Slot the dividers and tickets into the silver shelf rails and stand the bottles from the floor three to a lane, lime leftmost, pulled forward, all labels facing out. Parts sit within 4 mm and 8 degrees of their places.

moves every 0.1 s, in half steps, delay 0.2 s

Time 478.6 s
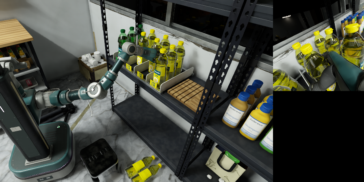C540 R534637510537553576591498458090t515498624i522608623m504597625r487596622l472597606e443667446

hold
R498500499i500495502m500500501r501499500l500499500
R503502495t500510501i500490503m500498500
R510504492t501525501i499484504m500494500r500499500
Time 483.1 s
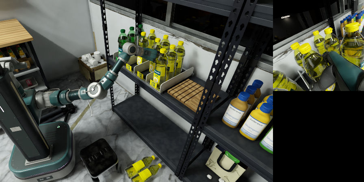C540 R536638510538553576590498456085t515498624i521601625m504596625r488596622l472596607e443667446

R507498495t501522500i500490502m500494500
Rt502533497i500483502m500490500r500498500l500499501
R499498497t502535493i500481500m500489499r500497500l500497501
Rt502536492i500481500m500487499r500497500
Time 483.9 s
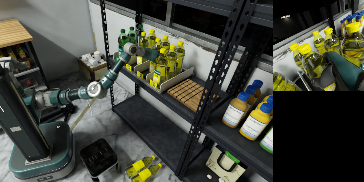C540 R537637510538553576590498456061t516513625i521590626m504590625r488588622l473589609e443666447

R495484501501498498500
R490482501501494498500
R490486501501492498500
R490496501t506536491m500486498
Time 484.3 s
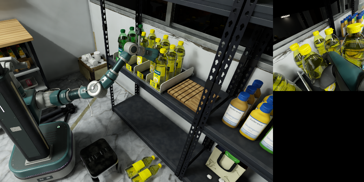C540 R537637510537553576590498457061t513513625i521589626m504589625r488587622l473587609e443665448

R491500499501496498500
R494502499
R496504500t503519497i500491500m501493499r500498500
Rt499500500i501500500m501500500r501500500
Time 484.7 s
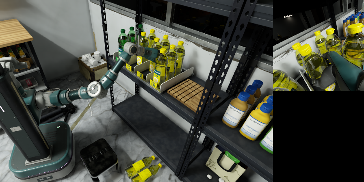C540 R536637511535553577592498461061t513513625i520589626m503589625r487587622l473587610e443666447

Rt499499500i500501500m500501500r500501500l500501500
Rt499499500i500501500m500501500r500502500
Rt499499499i500501500m500501500r500502500l500503499
Rt499499499i500502500m500502500r500503500l500503499
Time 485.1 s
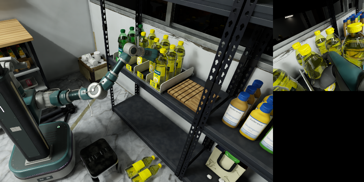C540 R536637510535552578592497461066t513510625i521591626m504591625r488589622l472588609e443667446

Rt500489499i500508500m500508500r500508500l500507497
Rt501487500i500509499m500510500r500509500l499508497
Rt502490500i500507499r500505500l499505498
Rt502497500i501507497m500501500r500499500
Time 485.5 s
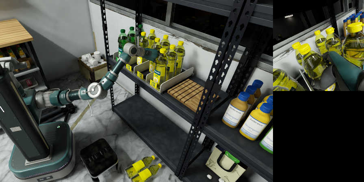C540 R536637510534553578592497461074t513507624i521597626m504596625r488593622l473591608e443667446

Rm500496500
Rm500494500
Rm500495500
Ri500502499
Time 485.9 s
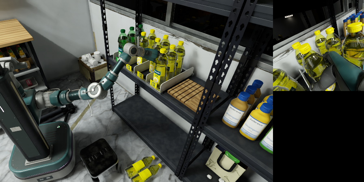C540 R536637510534553578592497461090t515498624i521606624m504600625r488596622l472596607e443667446

hold
R502500501t500503500i500499500r500499500
R507500500t500511501i500494502m500498500
R507500500t501521501i500490503m500495500
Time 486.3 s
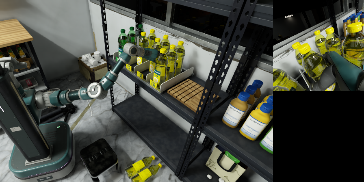C540 R536637510534553578592497461088t515498624i521606624m504596625r488596622l472596607e443667446

Rt501532498i500485503m500491500
Rt502533495i499483503m500491500
Rt502531494i500484502
Rt502534491i500479500m500487498r500494500l500495502
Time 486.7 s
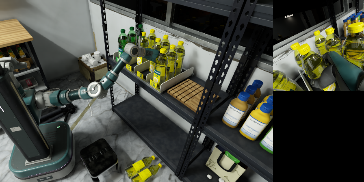C540 R537637510534553578592497461067t516512625i521596627m504591625r488595622l472596607e443667447

Rt502535491i500479500m500486499r500493500l501494502
R498496503t502535490i500481499m500484498r500493500l501493502
R498490503
R494486503r500495500
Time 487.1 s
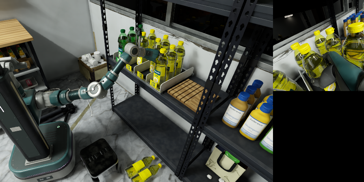C540 R537637510534553578592498461062t515515625i520592627m504591625r488590622l473591608e443666447

R490484501500498500500
R487486499501496498500
R489494498
R492504498t507535490i501485500m501484498
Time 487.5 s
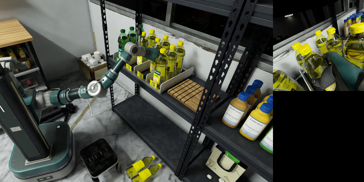C540 R537637511533553578592498462061t512514624i520591626m503591625r487589622l473588609e443665448

R495502497
R497502498t503518497i500492500m501492499r500498500
Rt498500500i500499500m499500500r500501500
Rt498499500i499500500m500501500l500501500
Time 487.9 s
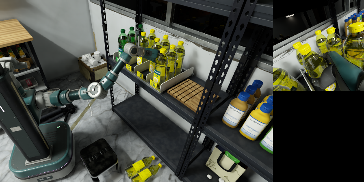C540 R536637511533553578593497463061t514515624i520591626m503591625r487589622l473588609e443667446

Rt498499500i500501500m500501500r500502500l500502500
Rt499499500i500502501m500501500r500502500l500502500
Rt499499500i500502501m500502500r500503500l500503499
Rt500489499i501508499m500508500r500508500l500506497
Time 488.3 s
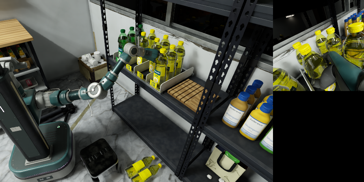C540 R536637511533552578593497463067t513511625i520593626m503593625r487590622l473590609e443667446

Rt501486500i501510498m501510500r500508500
Rt502489500i502509497m501506500r500504500l499505498
Rt502496500i502506498m501499500r500499500
Rm500496500r500497500
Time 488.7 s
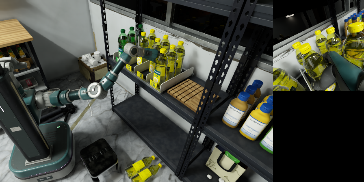C540 R536637511533553578593497463085t513502624i520603625m503601625r487598622l474593608e443667446

Ri500499501m500495500
Ri499495502m500495500
Ri499494502
Ri499494502
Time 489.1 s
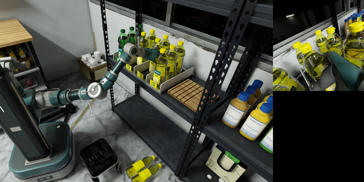C540 R535637511533553578593497463091t515498624i522609623m504599625r487596622l473595607e443667446

hold
hold
R501498498t500502500i500501500r500498500l499500500
R506498494t500509501i500498501m500497500
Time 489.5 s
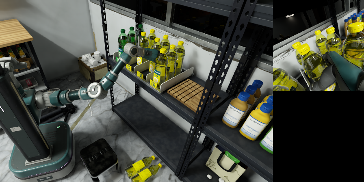C540 R536637510533553578593497463085t515498624i521602626m504595625r487596622l473595607e443667446

Rt501521501i500492502m500494500
Rt502533498i500483503m500491500
Rt502534495i500482503m500491500l500502499
Rt502534493i500483502m500490499r500499500l500501500
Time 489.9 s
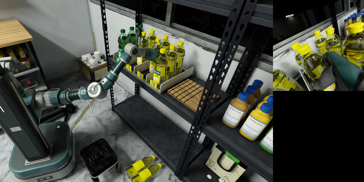C540 R537637510533553578593497463070t515510625i520598627m504591625r487594622l472594608e443667447

Rt502535492i500482501m500490499r500496500l500498501
R497498501i500482500m500490499r500495500
R497494501i500483500
R495486501i500485500m500490499
